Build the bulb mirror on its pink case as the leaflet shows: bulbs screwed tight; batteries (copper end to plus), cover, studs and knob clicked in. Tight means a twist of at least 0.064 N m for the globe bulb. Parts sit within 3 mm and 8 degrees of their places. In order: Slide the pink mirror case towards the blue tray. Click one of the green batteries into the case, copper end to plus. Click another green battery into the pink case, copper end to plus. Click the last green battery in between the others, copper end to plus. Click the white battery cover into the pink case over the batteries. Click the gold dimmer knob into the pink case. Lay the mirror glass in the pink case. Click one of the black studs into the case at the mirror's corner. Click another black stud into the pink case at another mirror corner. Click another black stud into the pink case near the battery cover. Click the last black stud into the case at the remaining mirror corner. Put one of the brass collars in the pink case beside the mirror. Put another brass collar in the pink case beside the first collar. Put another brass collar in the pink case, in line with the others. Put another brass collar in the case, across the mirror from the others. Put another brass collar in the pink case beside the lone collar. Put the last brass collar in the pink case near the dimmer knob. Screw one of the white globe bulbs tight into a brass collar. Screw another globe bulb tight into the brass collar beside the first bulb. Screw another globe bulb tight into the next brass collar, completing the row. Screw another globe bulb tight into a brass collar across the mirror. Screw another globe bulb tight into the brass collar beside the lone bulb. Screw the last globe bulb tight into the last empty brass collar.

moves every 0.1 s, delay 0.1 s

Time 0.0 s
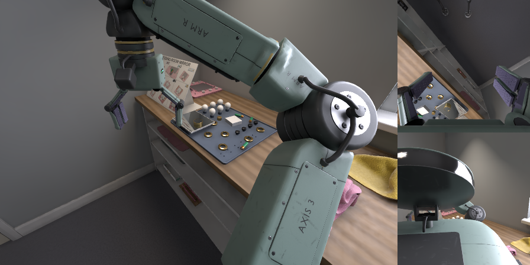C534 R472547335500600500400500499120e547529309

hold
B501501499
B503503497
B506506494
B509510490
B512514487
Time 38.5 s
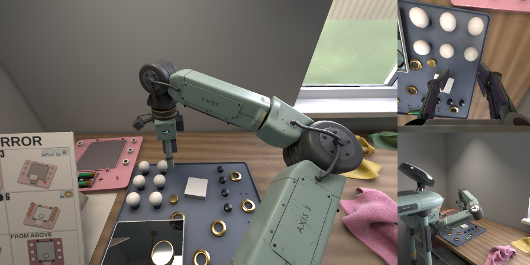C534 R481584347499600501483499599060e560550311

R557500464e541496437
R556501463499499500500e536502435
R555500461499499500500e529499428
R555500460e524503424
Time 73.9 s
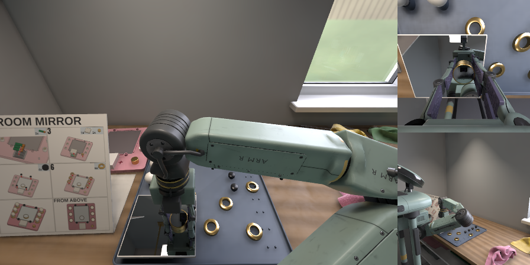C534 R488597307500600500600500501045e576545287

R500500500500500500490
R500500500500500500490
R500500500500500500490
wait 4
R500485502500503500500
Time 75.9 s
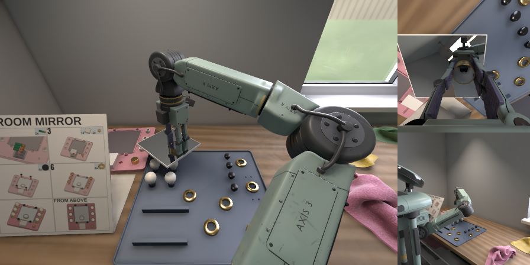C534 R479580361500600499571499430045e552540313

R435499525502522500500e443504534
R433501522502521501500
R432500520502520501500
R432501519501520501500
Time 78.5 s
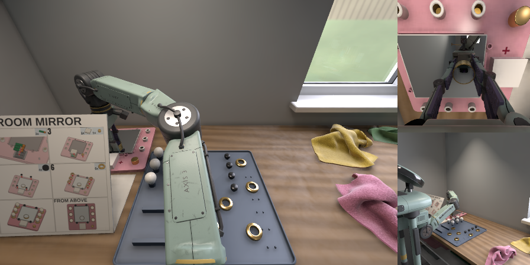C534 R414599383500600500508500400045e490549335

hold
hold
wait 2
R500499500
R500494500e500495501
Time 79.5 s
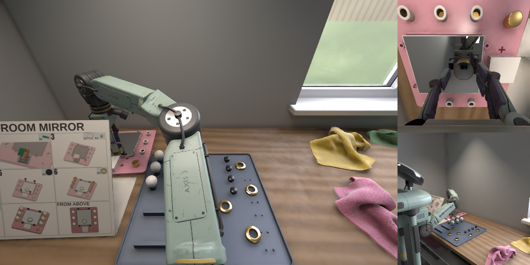C534 R414598383500600500508500400056e490550335

R500475500e500476500
R500478500e500478500
R500479500e500478500
R500479500e500478500
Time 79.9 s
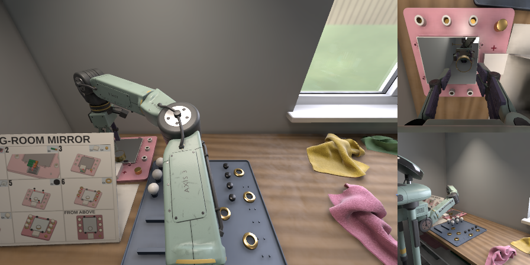C534 R414597383500600500508500400056e490549335

R500479500e501478500
R500482500e501480501
R500488500e502485501
hold
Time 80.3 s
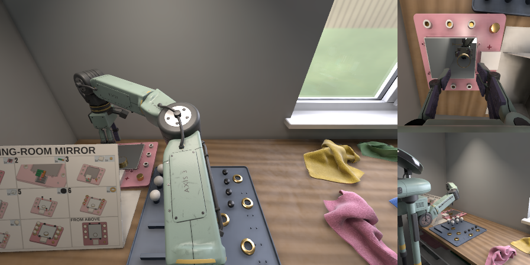C534 R414598383500600500508500400056e490549335

hold
hold
hold
hold
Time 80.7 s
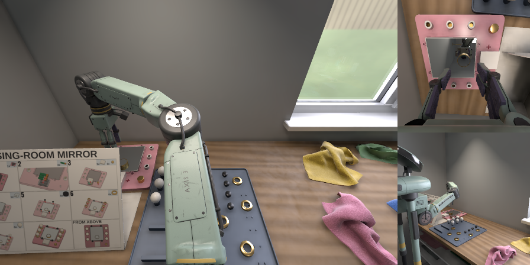C534 R414599383500600500508500400056e490550335

R515501497500500500477
R532501494500499500500
R550501492
R557501490499498500500
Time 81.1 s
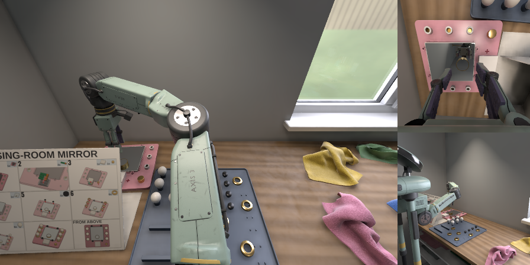C534 R423599382500600501508501400045e503548335

R562502489499498500500
R563502488
R564502488499499500500
R562502488499498500500
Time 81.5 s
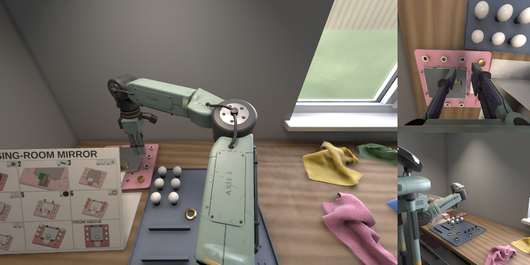C534 R445600378500600501510501401033e523546331

R561502489
R558503489499498499500e546504476
R550504491
R537505493
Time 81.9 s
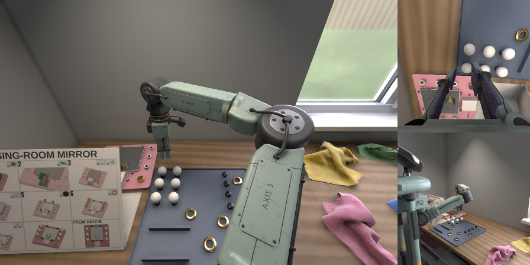C534 R473601372500600500513500401033e549546320

R521504497
R508501499
R501500500
hold
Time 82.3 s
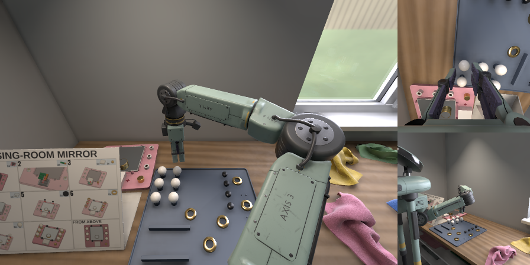C534 R480603371500600500513500401033e553547317

hold
B503504500
B506512500
B510521499
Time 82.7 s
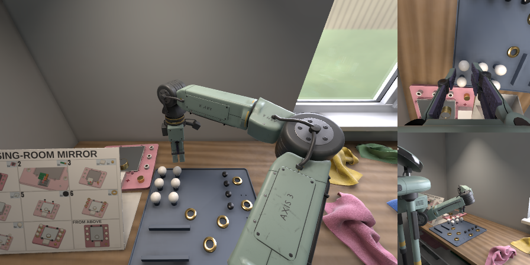C534 R480602371500600500513500401033e552547317

B514529499
B517535499
B518538499
B518539498
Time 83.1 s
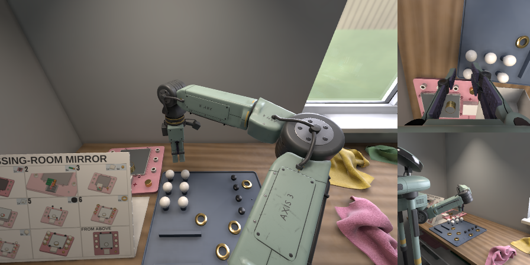C534 R480603371500600500513500401033e550547318

B518537498
B516533498
B514527499
B510521500
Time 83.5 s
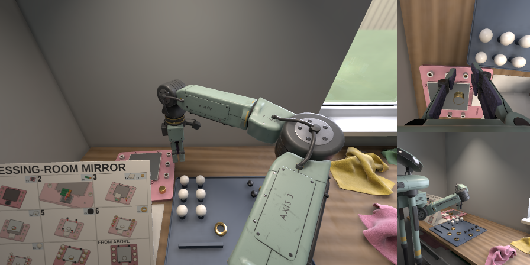C534 R481603371500600500513499401033e553547317

B506513500
hold
hold
hold
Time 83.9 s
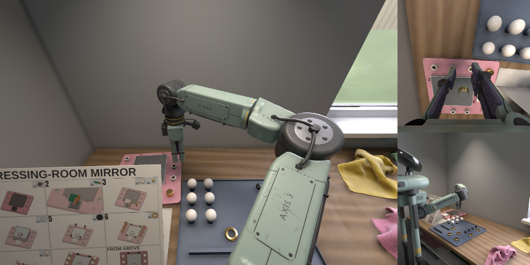C534 R480603371500600500513500401033e552547317

hold
hold
hold
R517502497
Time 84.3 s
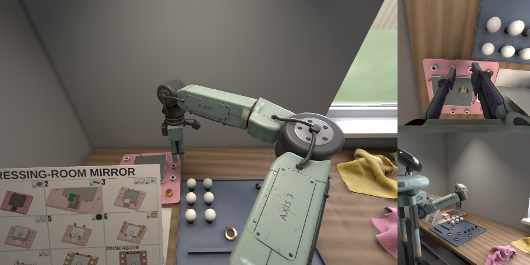C534 R480603371500600500513500401033e552547317

R535504493
R553506489
R560507488
R564507488
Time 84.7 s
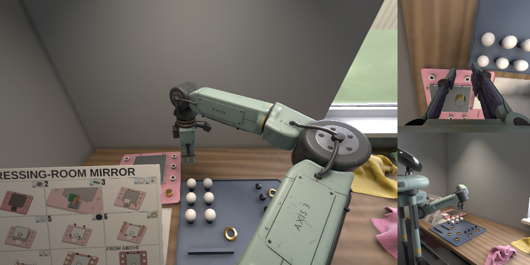C534 R493604369500600500513500401033e561548310

R566507487e535511458
R566507486e531513459
R566508487
R564509487
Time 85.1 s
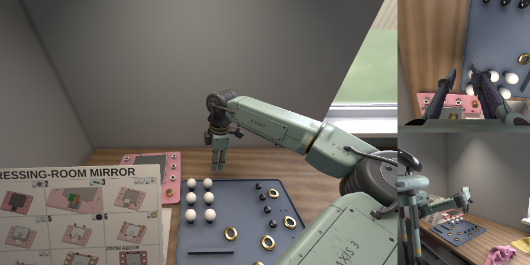C534 R520607363500600500513500401033e576552292

R564510487
R559512488
R555515489
R541520492
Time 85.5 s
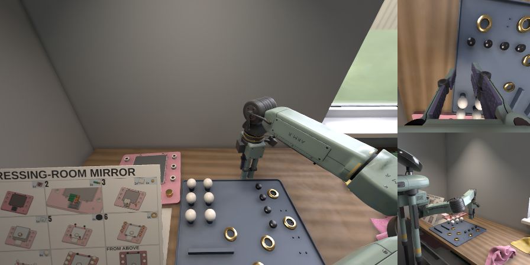C534 R547611358500600500513500401033e584557276

R527523495
R513516498
hold
R500500500
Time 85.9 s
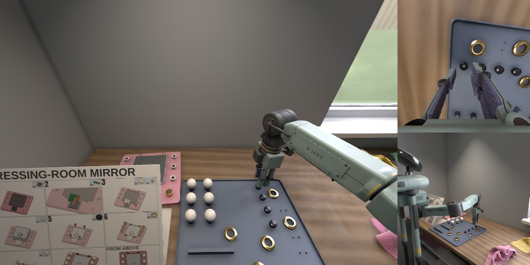C534 R559619356500600500513500401033e587561270

hold
hold
hold
hold
R501511500
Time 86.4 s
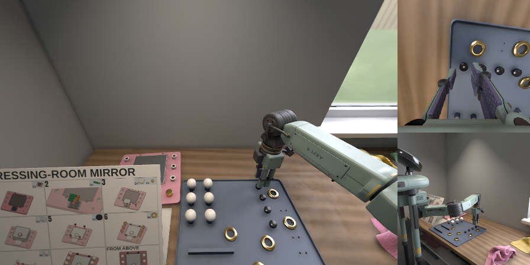C534 R559619356500600500513500401033e587561270

R501521500
R501521500e503514499
R500514500500500500477
hold
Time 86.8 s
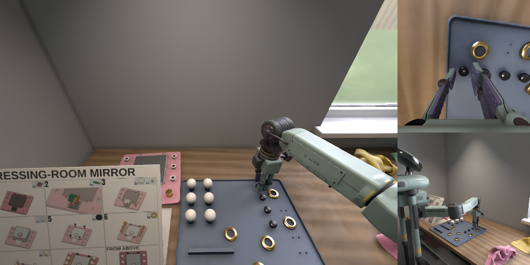C534 R560626356500600500513500401033e587565270

R500502500
hold
hold
hold
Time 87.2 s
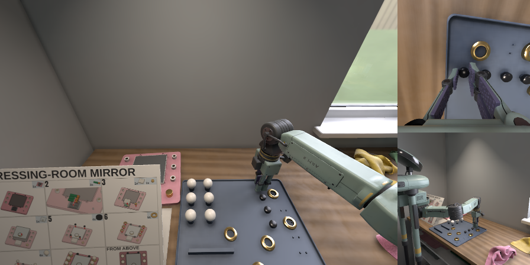C534 R560627356500600500513500401021e588566270

hold
hold
R499487500
R495473501
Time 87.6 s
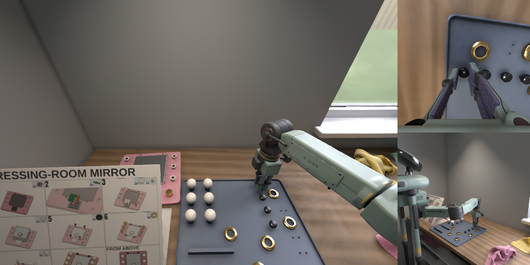C534 R559626356500600499513499401021e588565270

R482462506
R465461512500501500500
R451472517500501500500
R443484520
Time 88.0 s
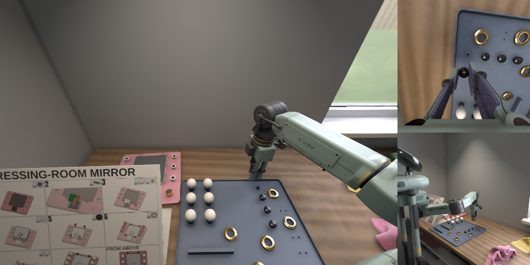C534 R547611360501600500512500401021e584557278

R438493522
R438498522
R437500522500501501500e475498544
R437501521e472500544
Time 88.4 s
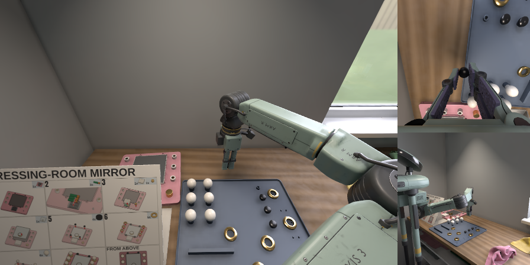C534 R524609368500600499512499401021e577553292

R436500521501501500500
R437500522501501500500
R436500522
R436500522
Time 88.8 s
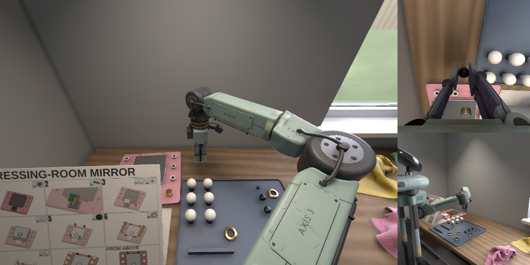C534 R498609377500600499510499401021e563552310

R436500521
R438500521501501500500
R437500522
R438500522
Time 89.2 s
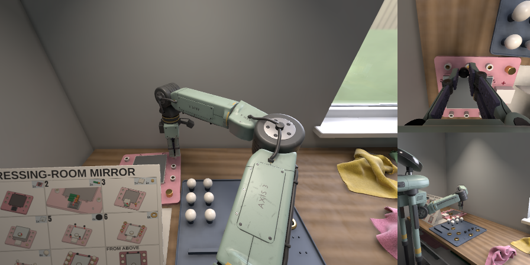C534 R468609387501600499509499400021e537552329

R437501522e442510524
R439502522501501501500
R441506521
R446510519
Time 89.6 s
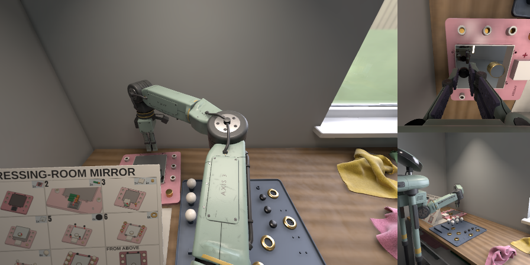C534 R442610395500600499509499400021e511556337

R459516514
R474520510
R488515506
hold
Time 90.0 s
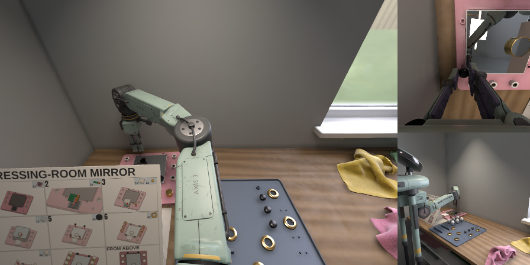C534 R430616399500600499509499400021e497560339

hold
hold
hold
hold
hold
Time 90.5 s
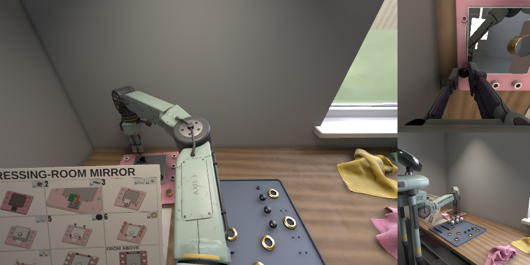C534 R430617400500600500509500400021e497561339

R500508500
R500515500
R500517500
R500513500
R500510500
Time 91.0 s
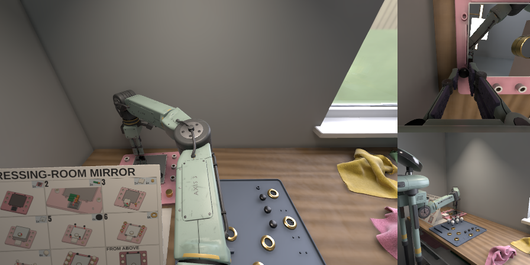C534 R430621399500600500509500400021e497563339

R500509500
R500510500
R500511500
hold
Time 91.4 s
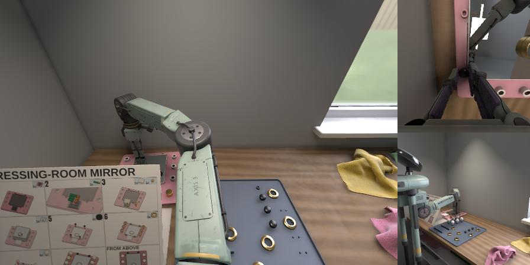C534 R429624400499600500509500400021e497565340

hold
R501504500
R501499500
R501498500
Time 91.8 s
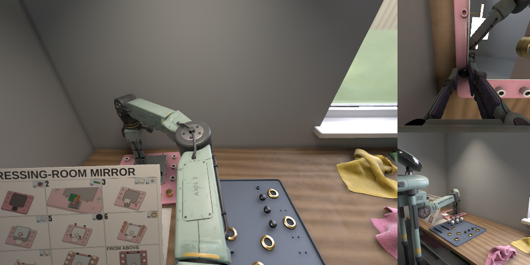C534 R430624399500600500509500400021e498564340

hold
hold
R500499500
hold
hold
hold
R500500500
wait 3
R500500500500500500510
R500500500500500500509
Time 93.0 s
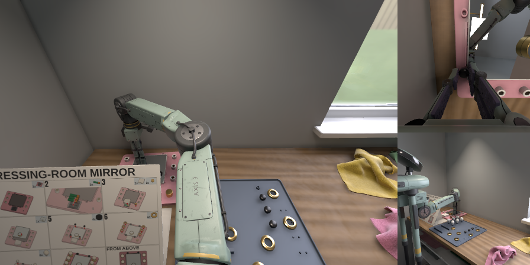C534 R430624399500600500509500400021e498564340

hold
hold
hold
hold
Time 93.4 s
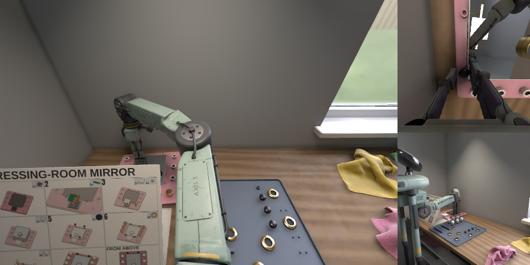C534 R430624399500600500509500400030e498564340

R503485499
R510470496
R527464489
R544471481500501500503
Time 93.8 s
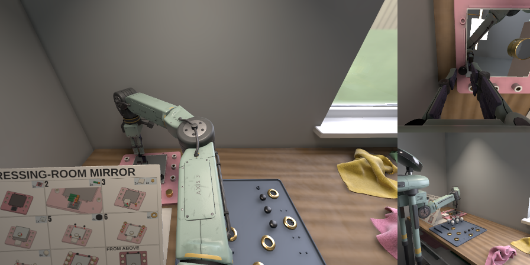C534 R432616398500600500509500400030e499561339

R557481476
R561491474
R563497473
R564500473
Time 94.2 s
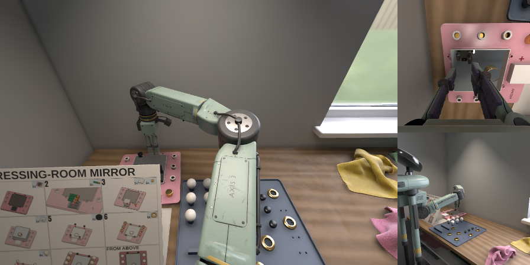C534 R459610387500600501508501400033e531552331

R562500473
R563501472e555499467
R562500473e551501464
R563501473e548501460
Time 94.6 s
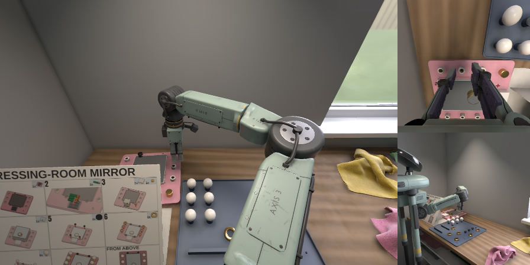C534 R484609376499600501508501400033e554551318

R565501472e546501456
R563500472e542503454
R563500473
R564501473
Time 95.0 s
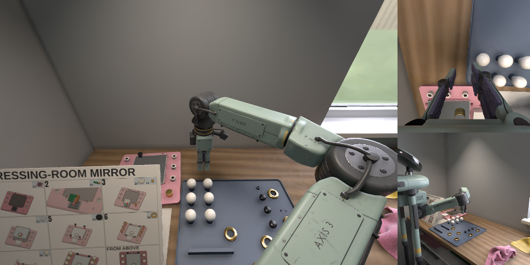C534 R511610365500600501508501400033e572552298

R563501473
R562500473
R563501473
R562503473e518512450
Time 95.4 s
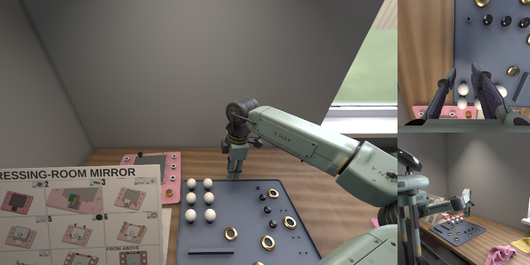C534 R537610354499600501508501400033e584555276

R557509475
R550515479
R535523485
R521526491
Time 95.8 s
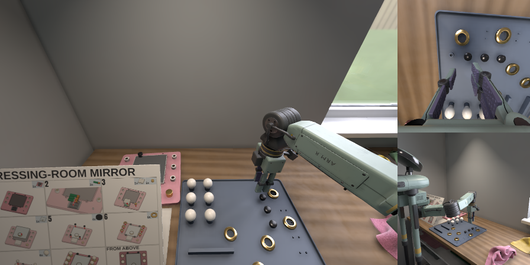C534 R557615345499600500508500400033e588561260

R510519496
R504507499
hold
hold
hold
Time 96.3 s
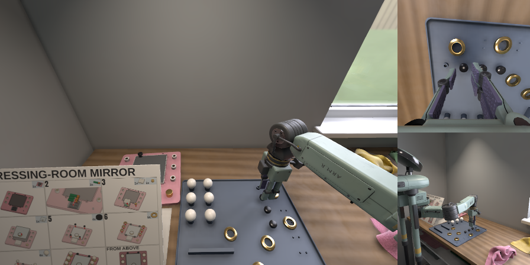C534 R560620344500600500508500400033e589563258

R500510500
R501519500
R501519500
R500512500500500500477
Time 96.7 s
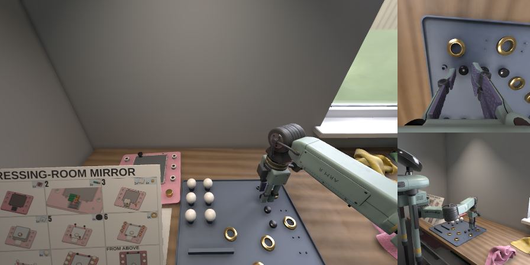C534 R560625344500600500508500400033e589564258

R500505500
R500502500
hold
hold
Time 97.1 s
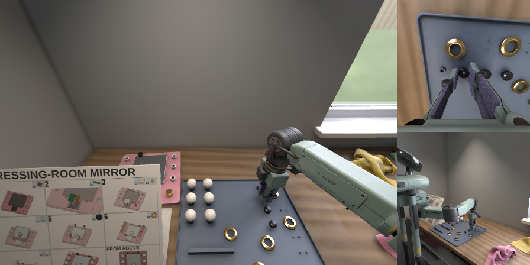C534 R560627344500600500508500400022e590566258

hold
hold
hold
R499487500
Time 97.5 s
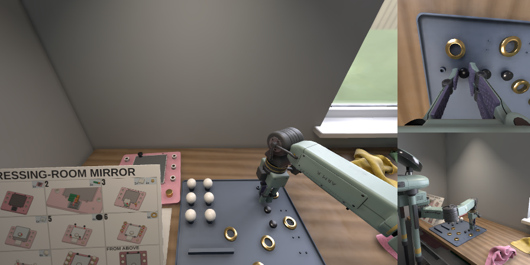C534 R560627344500600500508500400021e590566258

R496474502
R484464509500501500500
R469464518500502500500
R456474526e489483541
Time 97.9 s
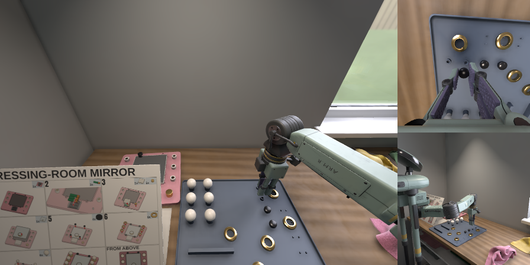C534 R556616346500600500507500400021e588561260

R448485530500502500500e487490548
R444494531500502500500
R443498532500502500500
R443500532501502500500
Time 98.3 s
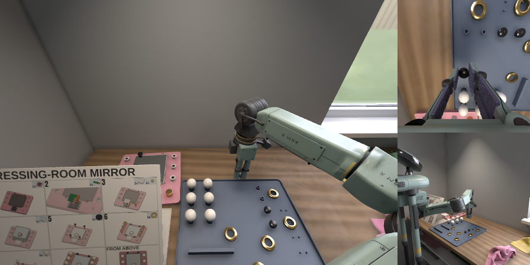C534 R534610358500600499504499400021e583555279

R445500531
R444500531501502501500
R444500532
R444500532501502500500
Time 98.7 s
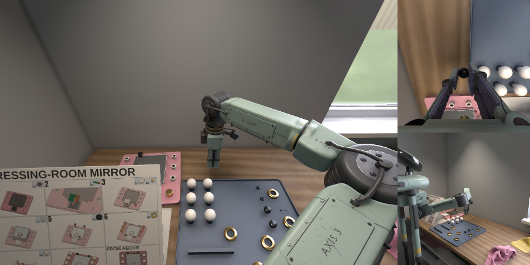C534 R511610371500600500501500400021e571553300

R444500532501502500500e459503544
R443500532
R443501532501501500500
R444501532501502500500
